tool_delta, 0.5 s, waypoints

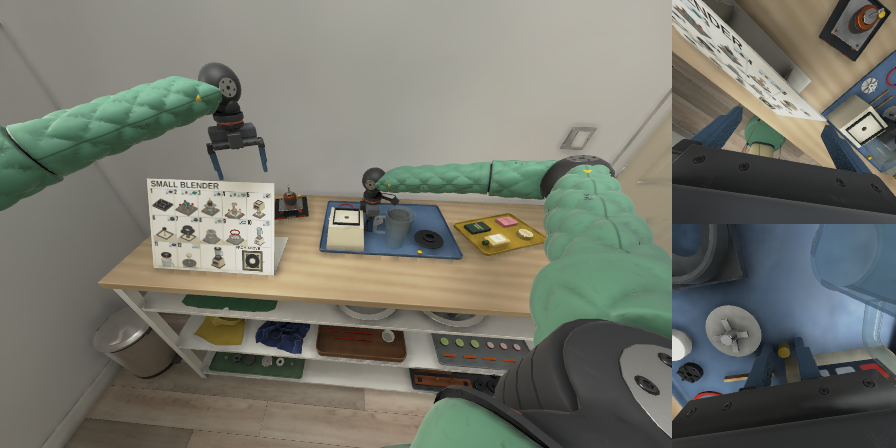R 138 575 723, 0 100 0, -1 0 -100, 30. L -265 275 599, 0 100 0, 91 0 42, 110. Base. Camera 596, 0 62 79, 100 0 0

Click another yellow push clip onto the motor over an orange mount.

R500500501500500500480 L500500500500500500500 B500500500
